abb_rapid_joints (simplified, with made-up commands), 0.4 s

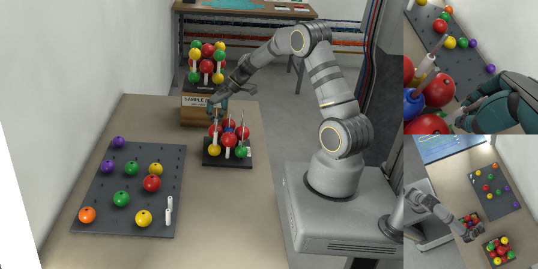R joints 57 36 -3 93 51 58 -110, 383 -323 114, 3 6 -100, 93 35 5, 5, tips 13 29 105, 17 51 105, 4 43 105. Torso joints 571. Base. Camera 396 811 747, 3 -85 -53, -100 -6 4
MoveAbsJ [57.1,35.9,-3.3,93.1,51.1,58.3,-110.5], v10, fine, tool0;
g_MoveTo 5.3;
Set_thumb [13.1,29.1,104.9];
Set_index [17.3,51.5,105.1];
Set_middle [3.6,42.6,104.8];
Set_torso [571.3];
Set_base [0.0,0.0,0.0];

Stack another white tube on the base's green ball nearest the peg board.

MoveAbsJ [56.7,34.0,-3.7,92.8,50.2,59.8,-108.5], v30, fine, tool0;
g_MoveTo 11.7;
Set_thumb [13.0,26.6,105.1];
Set_index [17.3,55.4,105.1];
Set_middle [3.6,47.0,104.7];
Set_base [0.0,0.1,0.0];
